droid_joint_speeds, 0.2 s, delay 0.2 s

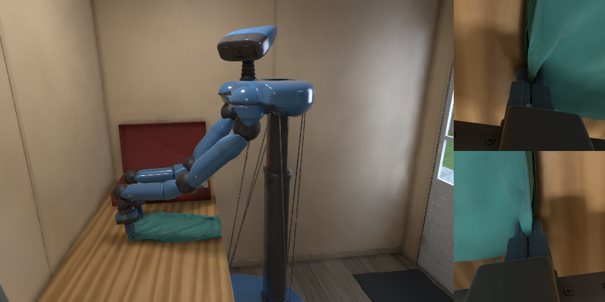R joints -10 34 58 2 -98 -76, 597 -120 21, -11 1 -99, 99 -7 -11, 6. L joints -16 41 45 2 -92 -79, 612 60 18, -11 0 -99, -99 7 11, 6. Torso joints 686. Base. Camera 310 1381 785, -12 -95 -27, -99 13 -2

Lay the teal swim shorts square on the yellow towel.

[-0.04, -0.31, 0.76, -0.05, -0.25, -0.01, 0.95, -0.03, -0.38, 0.93, -0.03, -0.33, 0.03, 0.94, 0.001, 0.000, 0.000, 0.00]
